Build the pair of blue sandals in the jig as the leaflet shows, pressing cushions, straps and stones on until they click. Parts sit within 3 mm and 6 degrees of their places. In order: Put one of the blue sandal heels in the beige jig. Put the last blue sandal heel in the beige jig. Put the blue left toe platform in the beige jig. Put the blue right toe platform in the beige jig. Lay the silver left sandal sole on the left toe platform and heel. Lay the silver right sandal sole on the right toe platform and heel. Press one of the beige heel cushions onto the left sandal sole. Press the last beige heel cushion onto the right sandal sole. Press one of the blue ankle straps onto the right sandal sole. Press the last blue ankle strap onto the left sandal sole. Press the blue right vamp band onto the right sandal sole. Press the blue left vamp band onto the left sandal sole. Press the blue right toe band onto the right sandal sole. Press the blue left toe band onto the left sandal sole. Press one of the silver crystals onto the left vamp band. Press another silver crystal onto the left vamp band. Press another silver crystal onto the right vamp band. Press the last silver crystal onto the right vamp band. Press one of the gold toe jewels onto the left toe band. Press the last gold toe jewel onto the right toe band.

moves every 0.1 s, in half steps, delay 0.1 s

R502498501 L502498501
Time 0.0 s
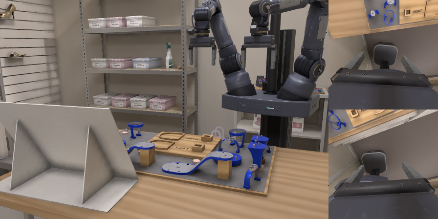C513 R547528608500600500420500559110e569453682 L598529556500600500420500559110e670454582

B502498501
B507492504
B515484508
B522476512
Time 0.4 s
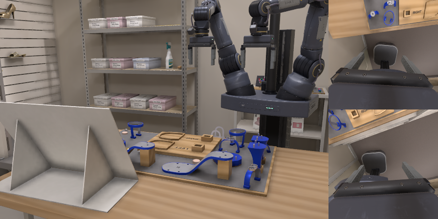C513 R545527607500600500419500559110e567453681 L597528555500600500419500559110e669454582

B529469515
B534464518
B540458521
L499500502 B544454523
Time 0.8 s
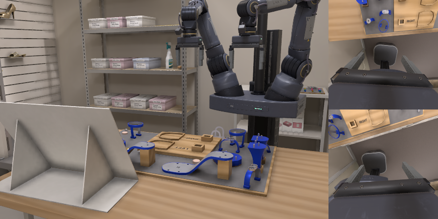C513 R529527600500600500416500555110e549453675 L583529551500600500416500555110e655454581

B546453523
B547451524
B547451525
B546452525
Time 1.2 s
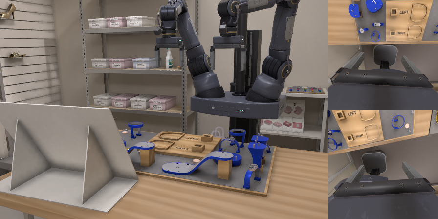C513 R505528587500600500413500549110e521453665 L562529542500600500413500549110e633454577

B544454523
B539459520
B534464518
B527471515
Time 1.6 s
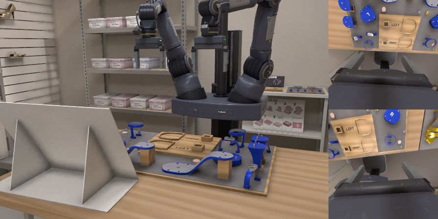C513 R483528574500600500410500543110e494453652 L543529533500600500410500543110e612454573

B521477511
R505498503 B515484507
B507493503
hold
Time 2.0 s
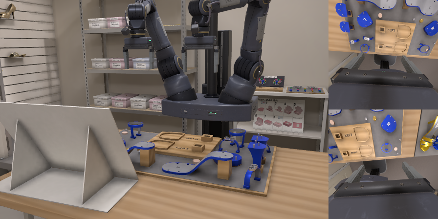C513 R474528568500600500408500540110e480453645 L535529529500600500408500540110e601454570

hold
hold
hold
hold
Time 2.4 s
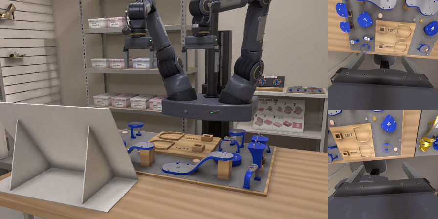C513 R475528568500600500408500540110e480453645 L536529529500600500408500540110e600454570

hold
hold
L508506493500494500500
L516514481500484500460
L527528465500470500460
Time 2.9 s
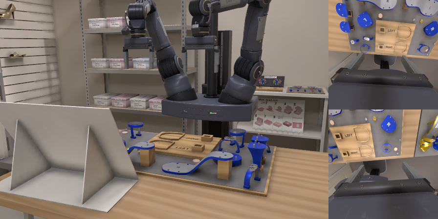C513 R474528568500600500408500540110e480453645 L536529528500600500408500539110e600454570

L540542449500456500460
L554556431500442500500
L561562421499436502500
L564568416497430501469
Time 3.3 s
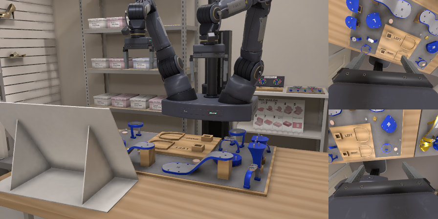C513 R474528568500600500408500540110e480453645 L544538517500600501400500509099e600455566

L564568416498430499500
L561564417498432499500
L564566416500432500500
L563564418499434502500
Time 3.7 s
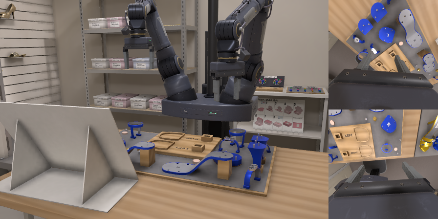C513 R474528568500600500408500540110e480453645 L557553499500600500409501458068e597461557

L563566418497432501500
L557566424498436499500
L548562433498444499500
L536552451498460499500
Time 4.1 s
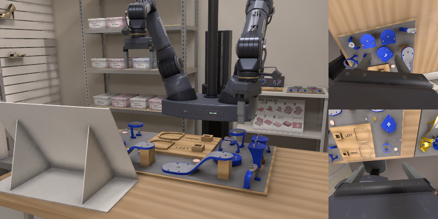C513 R474528568500600500408500540110e480453645 L570567481500600501440501420068e594470545

L525542468497474501500
L512526486497488501500
L504514497
L499506502500500500500
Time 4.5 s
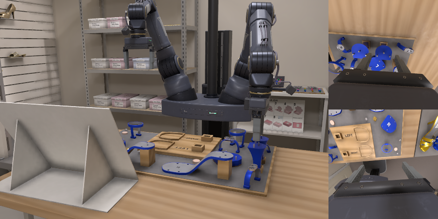C513 R475528568500600500408500540110e480453645 L575576473500600500459500409068e592477539

hold
hold
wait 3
L501496503
hold
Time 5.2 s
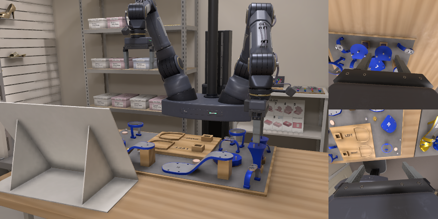C513 R474528568500600500408500540110e480453645 L575577473500600500459500409068e592478538

hold
hold
L501504503500498500500
L501512503
L502524501500498500500
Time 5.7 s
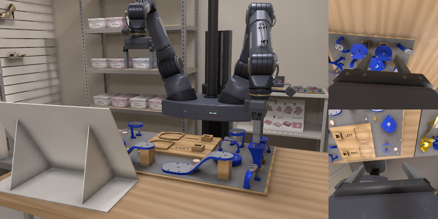C513 R474528568500600500408500540110e480453645 L575578473500600500459500409068e592478538

L502532501500498500500
L502534501
L499532502
L499520502
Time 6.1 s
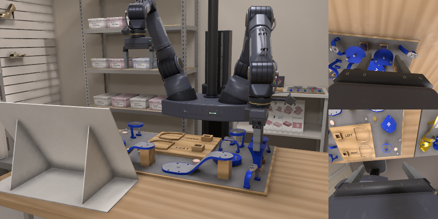C513 R474528568500600500408500540110e480453645 L576585473500600500460500408068e591481536

L501510503
L502502501
hold
L499498502500500500471
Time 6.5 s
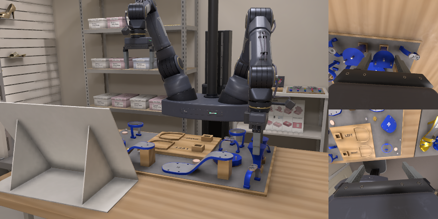C513 R474528568500600500408500540110e480453645 L576587473500600500460500408068e591483535

hold
hold
hold
hold
hold
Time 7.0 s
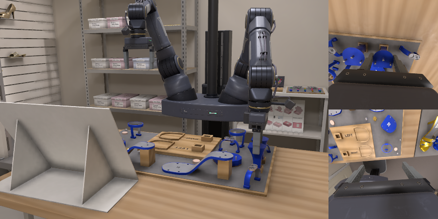C513 R474528568500600500408500540110e480453645 L575587473500600500460500408054e591483535

hold
hold
hold
hold
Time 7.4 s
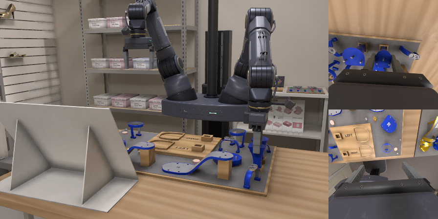C513 R474528568500600500408500540110e480453645 L575587473500600500460500408044e591483535

hold
L502492501500500500495
L501482503
L499466502
L497452505
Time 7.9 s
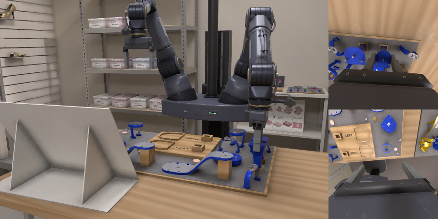C513 R474528568500600500408500540110e480453645 L575585473500600500460500408043e591482536

L486446513
L472448528
L450462549
L430476565
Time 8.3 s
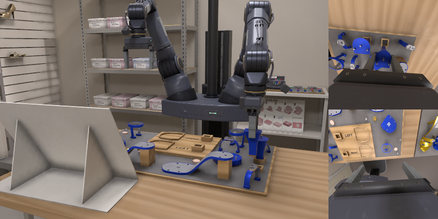C513 R475528568500600500408500540110e480453645 L571574477500600500460500408043e591476540

L415486578
L408490586
L408494587
L406496586
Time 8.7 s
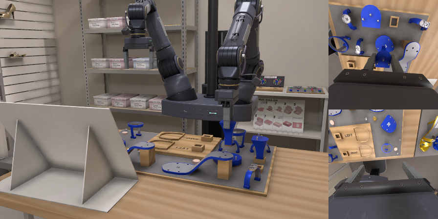C513 R474528568500600500408500540110e480453645 L553572494500600500460500408043e584469549

L413498581
L424502573
L446510553e473502513
L462516534
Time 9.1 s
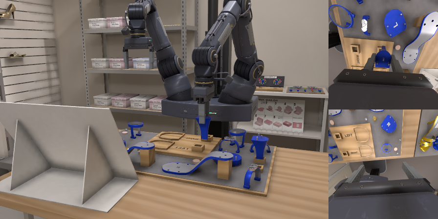C513 R474528568500600500408500540110e480453645 L535572510501600500460500408043e575466558

L483514516
L495510506
L502504501
hold
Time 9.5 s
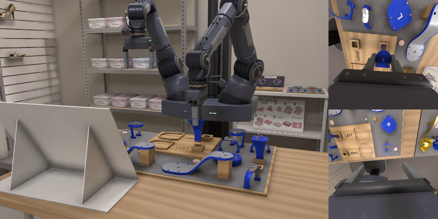C513 R474528568500600500408500540110e480453645 L532575513500600500460500408043e572467558

hold
hold
L502502501
L502508501
L502514501
